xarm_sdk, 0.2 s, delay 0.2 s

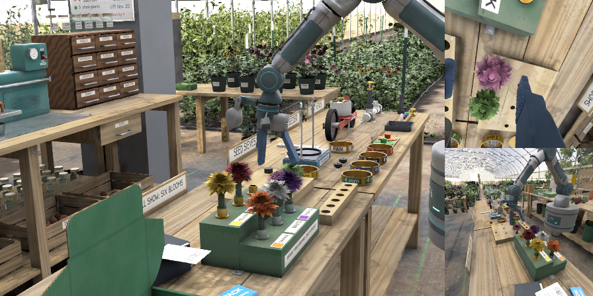R 632 -137 167, 10 -4 -99, 92 -37 11, 90. Base. Camera 642 1566 613, 6 -97 -23, -100 -6 -3
arm.set_servo_cartesian([631.9, -136.8, 167.4, 173.5, 0.0, 68.0])
arm.set_gripper_position(850)
base.move(0.0, 0.0, 0.0)

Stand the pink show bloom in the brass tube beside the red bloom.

arm.set_servo_cartesian([625.0, -149.4, 161.9, 173.5, 0.3, 67.9])
base.move(0.1, 0.1, 0.0)
